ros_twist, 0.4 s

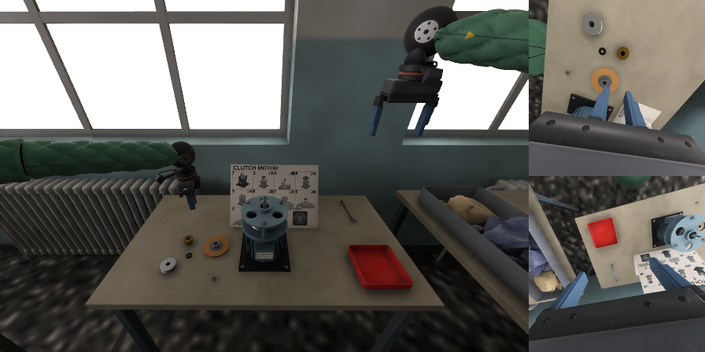R 663 -344 541, 0 0 -100, 0 100 0, 110. L 762 276 220, 1 0 -100, 99 16 1, 26. Base. Head 0 30. Camera 153 0 704, 86 0 -51, 0 -100 0

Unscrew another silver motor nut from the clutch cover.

right_twist: {linear: {x: 0.000, y: -0.002, z: 0.000}, angular: {x: 0.00, y: 0.00, z: 0.00}}
right_gripper: {position: 0.110}
left_twist: {linear: {x: -0.002, y: -0.246, z: 0.145}, angular: {x: 0.00, y: 0.00, z: -1.23}}
left_gripper: {position: 0.025}
cmd_vel: {linear: {x: 0.000, y: 0.000}, angular: {z: 0.000}}
head: {pan: 0.00, tilt: 0.00}
